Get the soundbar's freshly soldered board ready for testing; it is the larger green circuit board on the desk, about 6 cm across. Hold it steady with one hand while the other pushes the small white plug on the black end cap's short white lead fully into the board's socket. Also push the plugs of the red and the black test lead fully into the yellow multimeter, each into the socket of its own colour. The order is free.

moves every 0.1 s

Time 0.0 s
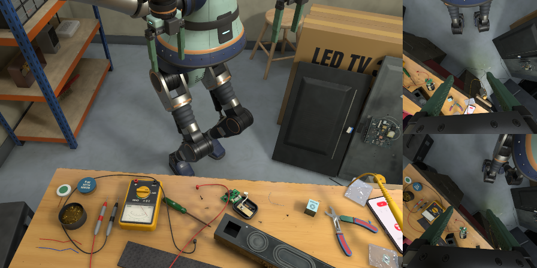C548 R477625430500600500576500565080e410577451 L562616454500600500576500565080e591568518

hold
hold
R502500500501501499500
R505500500501503496500
R509500500502506494500e498502501
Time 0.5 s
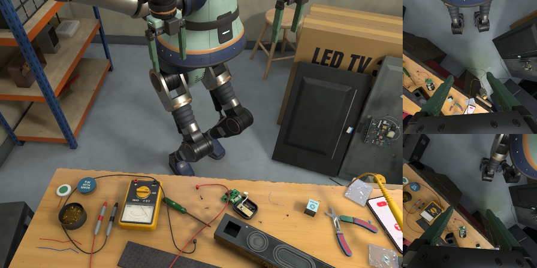C548 R479625430504600501578496562080e410578451 L562616454500600500576500565080e591568518

R512500500503508492500e498501502
R516499499504510489500e497504501
R521498500506511486500e496507501
R524496501508513484500e496509500
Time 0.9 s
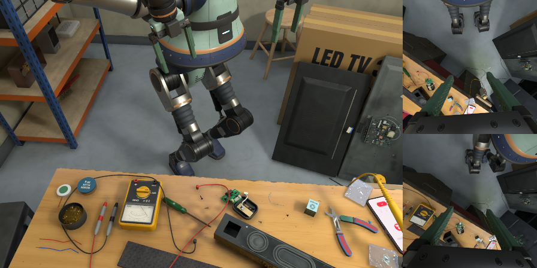C548 R487624430523597507585477548080e408579452 L562616454500600500576500565080e591568518

R529491502510515482500e495510499
R534486503513516479500e495511499
R536481503517517477500e495513498
R538473502520518475500e495515497
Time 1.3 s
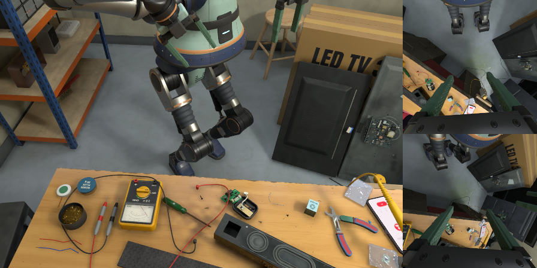C548 R502617431556581517580442517080e406584451 L562616454500600500576500565080e591568518

R538464499523519473500e496517496
R537457493527520472500e496519495
R533451486531521471500e498519494
R528446478534521471500e498518494
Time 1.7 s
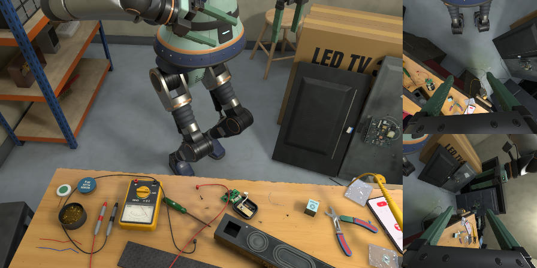C548 R516600428586547522552419472080e405592449 L562616454500600500576500565080e591568518

R521442469538521471500e500520492
R513444459542520472500
R506449449545519472500
R499455438549519472500
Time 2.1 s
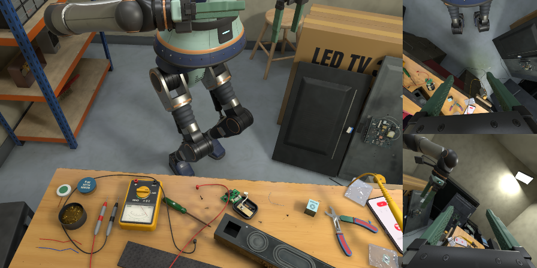C548 R522573407600490501497452412080e406599445 L562616454500600500576500565080e591568518

R493467432552517473500e506519488
R490481427554516473500e508520485
R490495427556513474500
R495509434556509476500
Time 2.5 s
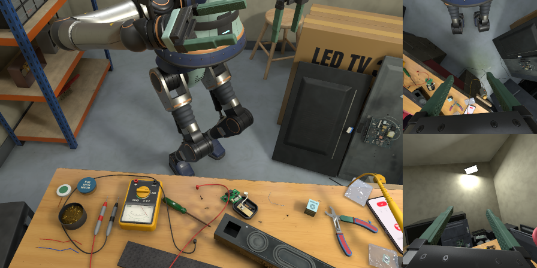C548 R517567375586468461475539411080e409607440 L562616454500600500576500565080e591568518

R502522444556506478500
R511533456555504481500
R519542469554501485500e521508482 Le500500500
R526552483554499489500e521503482
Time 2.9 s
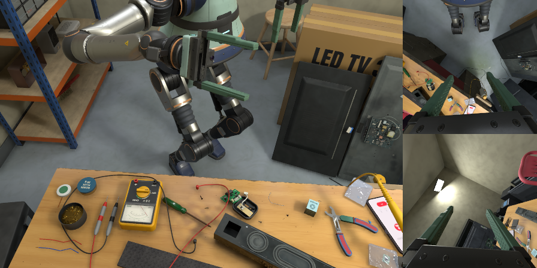C548 R523584358578490438491596474080e418612432 L562616454500600500576500565080e591568518

R531556497553499492500e521503484
R536560513552497496500e525502483
R537559527551496501500e525498484
R532559536548496508500e526495485
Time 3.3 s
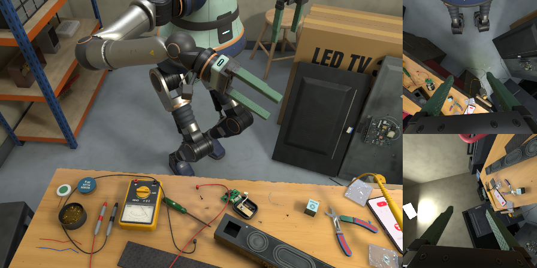C548 R539610366581534451494586550080e428613425 L562616454500600500576500565080e591568518

R518557527538499516500e528490486 Le499499500
R501550507525502524500e528485488 Le499500499
R487541495516504527500e527480490
R479530495512504526500e521479494
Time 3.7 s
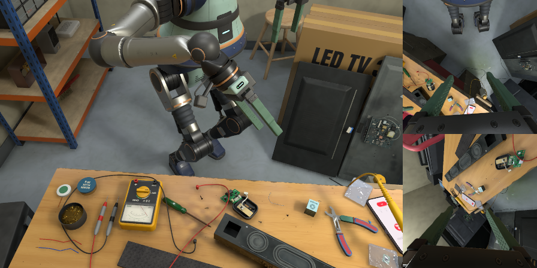C548 R538631369560573468473556578080e440607420 L562616454500600500576500565080e591568518

R475522499511503523500e517477497
R473515502511502520500e514476499
R472508502510502517500e510477501
R471502503509503516500e509478502
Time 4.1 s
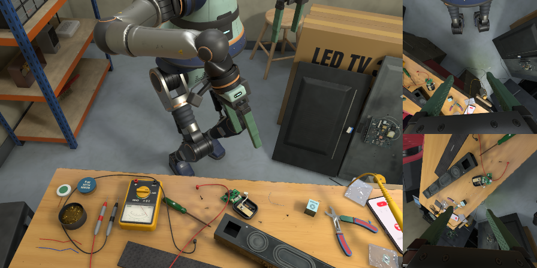C548 R526636370535591480462533586080e446597419 L562616454500600500576500565080e591568518

R470498503508504515500e508479503
R471493502508504513500e507480504
R472490502507504511500e506481504
R473488503506504510500e504482505
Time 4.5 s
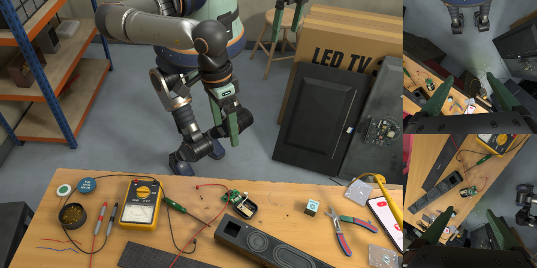C548 R513633371516598489463516592080e448588421 L562616454500600500576500565080e591568518

R475486503505504509500e504483505
R476485503505504508500e504484505
R479486503505504507500e504487505
R481487503504503505500e502488505
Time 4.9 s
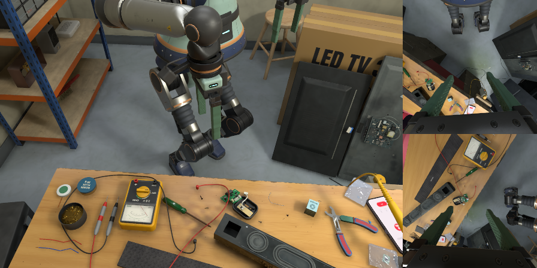C548 R503626373505600496468505594080e450581423 L562616454500600500576500565080e591568518

R484488503503503504500e501489505
R487489503502503504500e501491504
R490491502502502503500e501494503
R492494502502501502500e501496502
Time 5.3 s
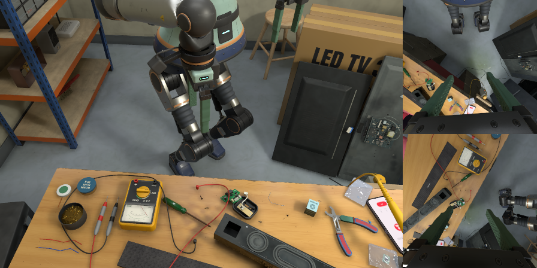C548 R498622374501600500471501596080e450577425 L562616454500600500576500565080e591568518

R495496501501501501500e500497502
hold
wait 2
R500501500
R500504500e500504500 L500503500e500504500
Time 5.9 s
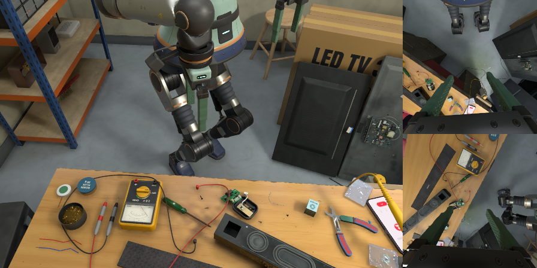C548 R497621374500600500471500596080e450576425 L562616454500600500576500565080e591568518

R500508500e500509500 L500509500e500509500
R500513500e500514500 L500514500e500514500
R500518500e500518500 L500518500e500518500
R500522500e499521500 L500522500e501521500
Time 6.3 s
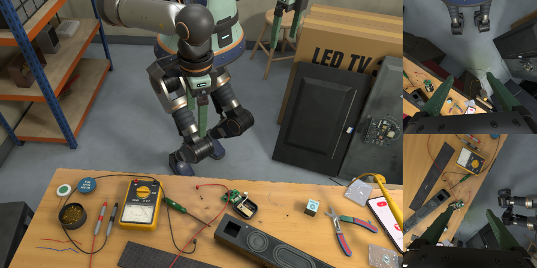C548 R497626374500600500471500596080e450582425 L562621454500600500576500565080e591574518

R500526500e498522499 L500525500e502523500
R500525500e499522499 L500525500e502522500
R500521500e500520500 L500521500e500520500
R500520500e500520500 L500520500e500520500
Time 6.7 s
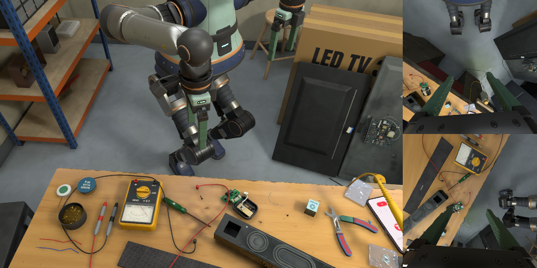C548 R497638374500600500471500596080e449592425 L562632454500600500576500565080e591583518

R500519500e500520500 L500519500e500520500
R500519500e500520500 L500519500e500520500
R500519500e500520500 L500519500e499520500
R500520500e500520500 L500520500e500520500
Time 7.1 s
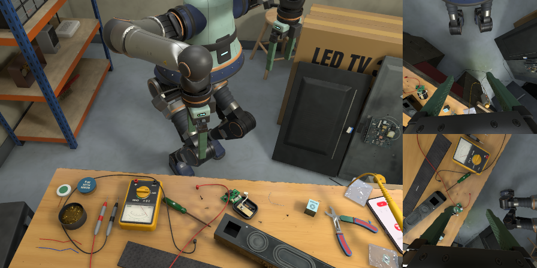C548 R497645374500600500471500596080e449601425 L562640454500600500576500565080e591592518

R500519500e500519500 L500519500e500519500
R500518500e500519500 L500518500e500519500
R500519500e500519500 L500519500e500519500
R500519500e500519500 L500519500e500519500
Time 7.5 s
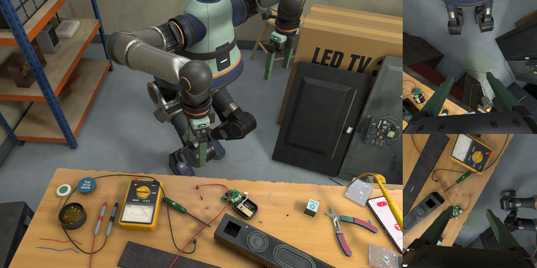C548 R497655374500600500471500596080e449609425 L562650454500600500576500565080e591601518

R500519500e500519500 L500520500e500519500
R500520500e500519500 L500520500e500519500
R500520500e500519500 L500519500e500519500
R500518501e500519500 L500518500e500519500
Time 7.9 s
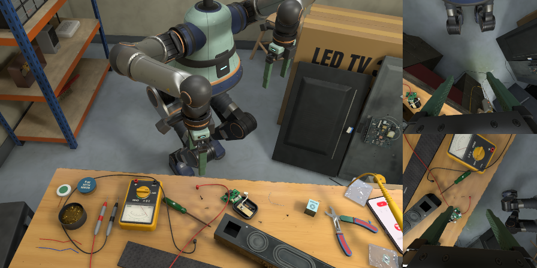C548 R497664374500600500471500596080e449618425 L562658454500600500576500565080e591609518

R500518500e500519500 L500519500e500519500
R500518500e500519500 L500518500e500519500
R500518500e501518500 L500518500e500518500
R500518500e501518501 L500517501e499518500
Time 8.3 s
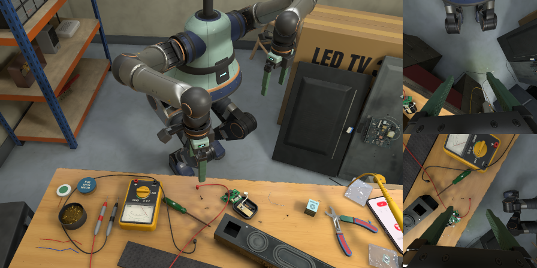C548 R497672374500600500471500596080e449626425 L562666454500600500576500565080e591618518

R500515500e502518501 L500514500e498518501
R500509500e502512501 L500509500e498513500
Re501505500
hold
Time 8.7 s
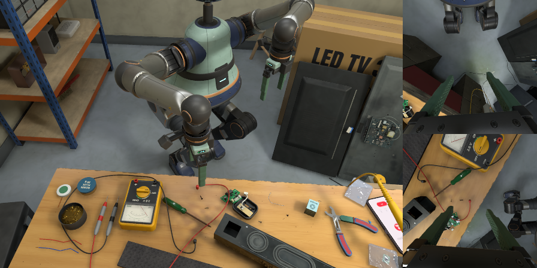C548 R497676374500600500471500596080e450631425 L562671454500600500576500565080e591623518

hold
hold
L500501500
R500501500500500500464
R500504500
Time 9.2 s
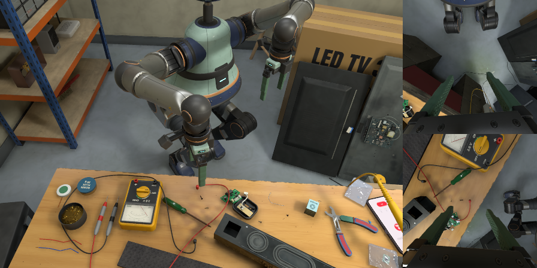C548 R497676374500600500471500596080e450632425 L562671454500600500576500565080e591623518

R500508500
R500513500
R500516500
R500517500e494511496
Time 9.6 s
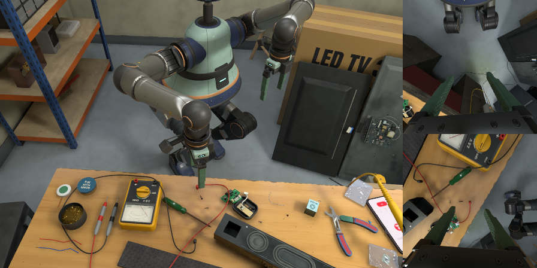C548 R497681374500600500471500596066e448634424 L562671454500600500576500565080e591623518

R500516500
R500513500
R500509500
R500506500
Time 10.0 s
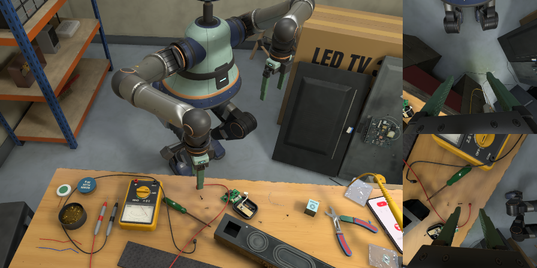C548 R497686374500600500471500596044e446637423 L562671454500600500576500565080e591623518

hold
hold
hold
R500503500500500500478
R500507500
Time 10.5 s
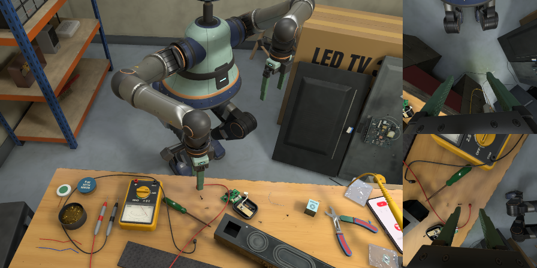C548 R497688374500600500471500596043e446637423 L562671454500600500576500565080e591623518

R499511500
R499513500
R500514500
R500514500
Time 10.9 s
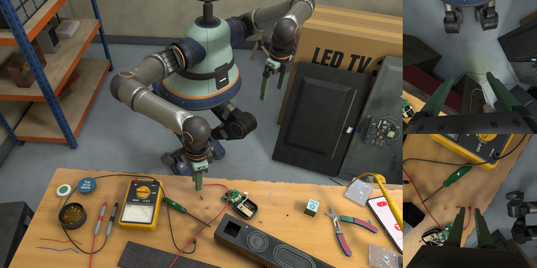C548 R497693374500600500471500596022e445640423 L562671454500600500576500565080e591623518

R500511500
R500507500e498508498
R500504500
hold
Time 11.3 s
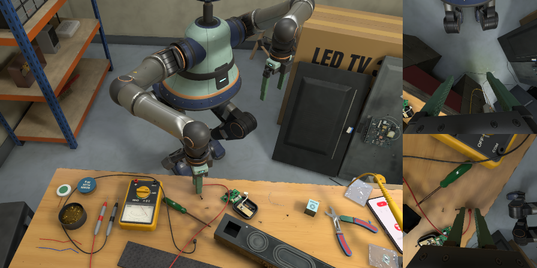C548 R497697374500600500471500596022e444642422 L562671454500600500576500565080e591623518

hold
hold
R500500500500500500478
hold
hold
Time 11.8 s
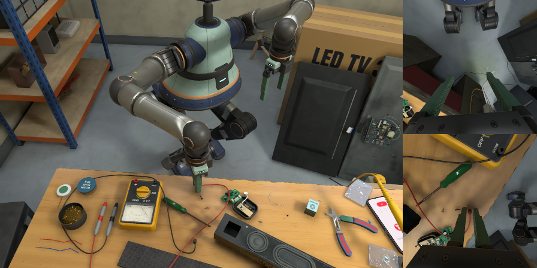C548 R497697374500600500471500596010e444642422 L562671454500600500576500565080e591623518

hold
hold
hold
R498488500500499500500
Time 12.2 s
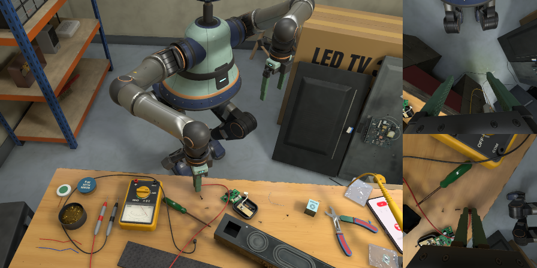C548 R497697374500600500471500596007e444642422 L562671454500600500576500565080e591623518

R495475500500498500500
R492467500500497500500
R489466501500496500500
R483472504500491500500
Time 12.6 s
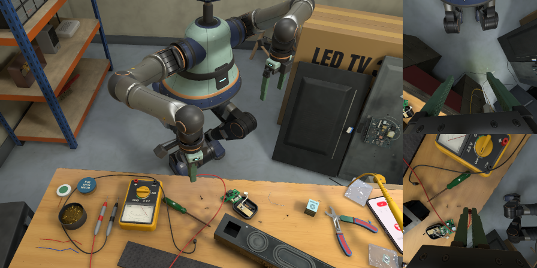C548 R493682374500600500465500594007e444639423 L562671454500600500576500565080e591623518

R477481507500486500500
R473490508500483500500
R470495509500482500500e476505508
R470498508501482500500
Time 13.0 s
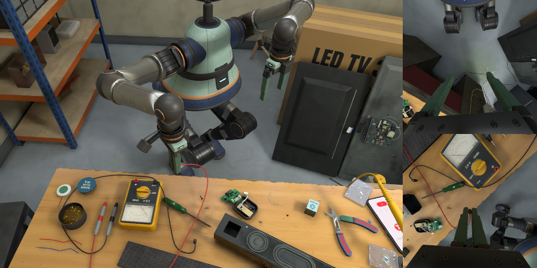C548 R482678378501600500445501584007e434640427 L562671454500600500576500565080e591623518

R471500506501483501500
R471501502500482501500
R472500499500482500500
R472501497500483500500
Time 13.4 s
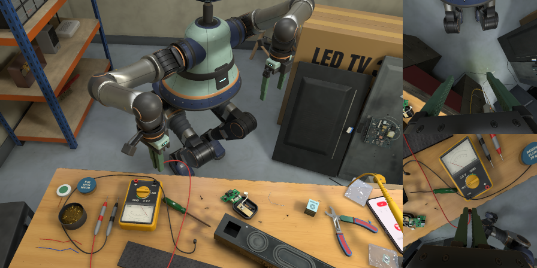C548 R468678379500600500423500563007e426645429 L562671454500600500576500565080e591623518

R471502494500483500500
R470503492500482500500
R470505493500483501500
R478506495500487501500
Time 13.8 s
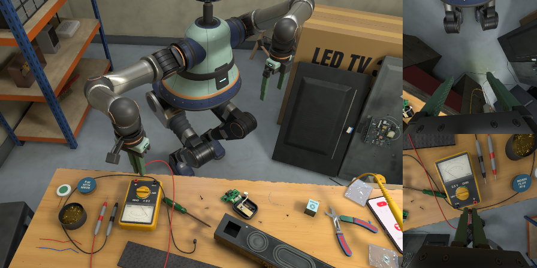C548 R455680376500600500409500542007e421649431 L562671454500600500576500565080e591623518

R488507497500492500500
R494509499500496500500
R496510500
R498507500
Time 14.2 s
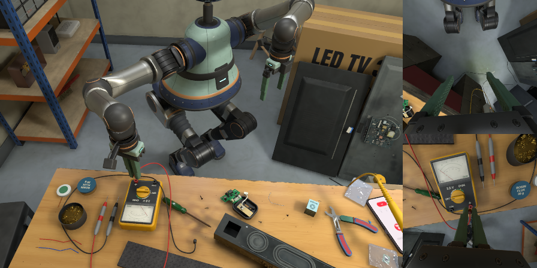C548 R452684375500600500407500537007e419652432 L562671454500600500576500565080e591623518

hold
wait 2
R499501500
R498502499
R498504499
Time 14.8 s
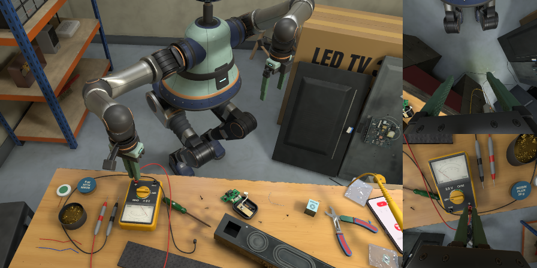C548 R451685375500600500407500537007e419653432 L562671454500600500576500565080e591623518

R498505499
R499505499
R500504500
R500504500
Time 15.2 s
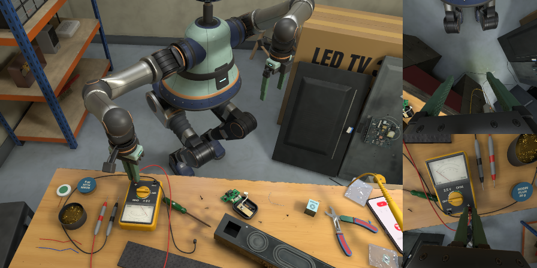C548 R451687375500600500407500537007e418654432 L562671454500600500576500565080e591623518

R500505500
R500507500
R500509500
R500511500
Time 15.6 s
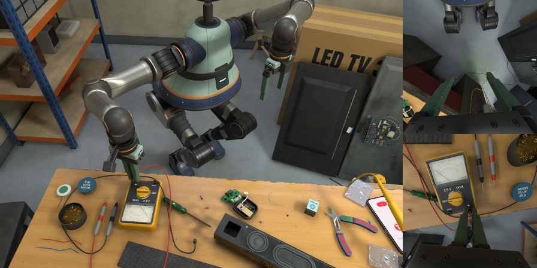C548 R451687375500600500407500537007e418654432 L562671454500600500576500565080e591623518

R500501499500500500500
R500501500501500500500
R500501500
hold
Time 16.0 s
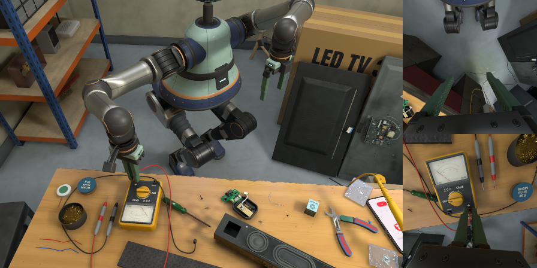C548 R451687375500600500407500537007e418654432 L562671454500600500576500565080e591623518

hold
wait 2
R500501501
R501501501
R501502501
